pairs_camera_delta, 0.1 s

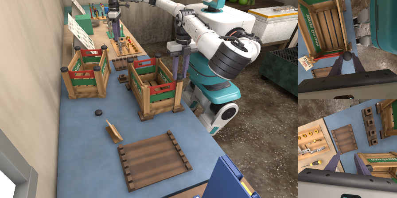R -213 -425 1223, 1 77 64, -12 63 -77, 56. L 145 -111 852, 1 77 63, 95 -20 23, 36. Base. Camera 667, -1 -77 -64

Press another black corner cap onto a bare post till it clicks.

R: position x=+0 y=+0 z=+0 | L: position x=+0 y=+9 z=+7 rotation rx=-0.1 ry=+0.0 rz=+0.0 grip=-10 | base forward=+0 left=+0 turn_left=+0.0
